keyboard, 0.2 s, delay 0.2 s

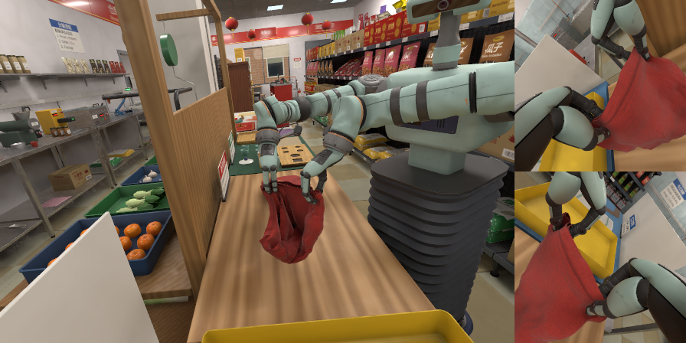R 13 279 568, 0 100 1, -22 1 -98, 0, tips 10 30 106, 18 42 105, 3 43 107. L 106 279 500, 0 100 0, 89 0 46, 0, tips 11 -38 102, 20 -46 105, 3 -48 105. Base. Camera 1333, -4 37 93, 99 10 0

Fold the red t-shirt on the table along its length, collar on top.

R> a11 f9 s2 thumb -2 -11 7 index 0 7 4 middle -1 3 2 L> a11 f10 s1
